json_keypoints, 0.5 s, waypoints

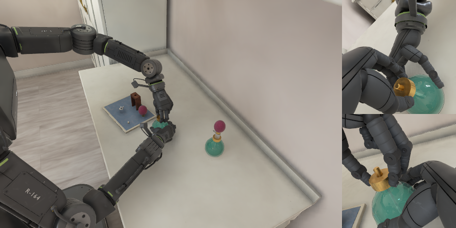R 565 -51 803, 9 88 -47, 100 -9 2, 64, tips 14 1 105, 19 77 106, 4 80 106, -10 77 103, -23 77 91. L 567 -48 850, 0 2 -100, -6 100 2, 24, tips 13 -19 105, 21 -55 106, 5 -56 105, -9 -35 47, -18 -35 43. Base. Camera 302 -633 1446, 35 66 -67, 89 -45 2
{"right": {"points": [554.1, -156.4, 859.4, 522.6, -47.3, 802.2, 606.6, -54.8, 803.7], "thumb": [13.6, 1.4, 104.6], "index": [18.8, 76.5, 105.9], "middle": [3.8, 80.3, 105.9], "ring": [-10.0, 76.6, 102.5], "little": [-22.7, 76.7, 91.1]}, "left": {"points": [566.8, -50.9, 969.5, 566.0, -26.7, 849.9, 568.6, -70.3, 849.1], "thumb": [13.1, -19.4, 104.5], "index": [20.6, -55.5, 105.7], "middle": [5.5, -55.8, 105.0], "ring": [-8.6, -34.8, 47.3], "little": [-18.0, -34.7, 43.0]}, "base": [0.0, 0.0, 0.000]}

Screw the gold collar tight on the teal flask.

{"right": {"points": [553.9, -157.2, 858.4, 529.6, -48.9, 801.1, 598.7, -55.0, 802.4], "thumb": [13.3, 45.4, 94.6], "index": [16.7, 50.7, 103.7], "middle": [3.5, 66.6, 105.4], "ring": [-8.2, 69.1, 102.6]}, "left": {"points": [566.2, -50.4, 969.4, 571.4, -25.5, 849.5, 560.9, -74.0, 849.2], "thumb": [13.2, -16.0, 104.8], "index": [20.9, -58.8, 106.0], "middle": [5.5, -58.9, 105.5], "ring": [-8.4, -34.7, 47.5], "little": [-17.8, -34.7, 43.0]}, "base": [-0.1, 0.1, 0.000]}
